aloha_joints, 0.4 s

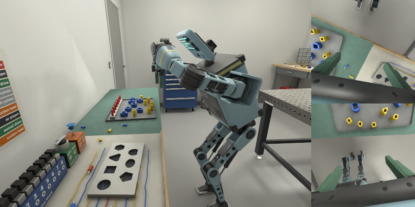R joints 145 49 -72 114 -55 115 -104, 367 -228 330, 0 0 -100, 0 -100 0, 110. L joints 134 18 -71 86 -75 114 -106, 481 67 300, 0 0 -100, 0 100 0, 110. Torso joints 395. Base. Camera 690 1064 528, -17 -93 -33, -98 19 -4
[2.331, 0.308, -1.232, 1.501, -1.316, 1.995, -1.848, 1.00, 2.526, 0.858, -1.264, 1.988, -0.965, 2.006, -1.823, 1.00, 0.395, 0.000, 0.000, 0.000]

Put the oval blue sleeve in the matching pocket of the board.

[2.332, 0.305, -1.234, 1.493, -1.317, 1.995, -1.853, 1.00, 2.524, 0.857, -1.265, 1.981, -0.971, 2.008, -1.830, 1.00, 0.395, 0.004, 0.000, -0.016]
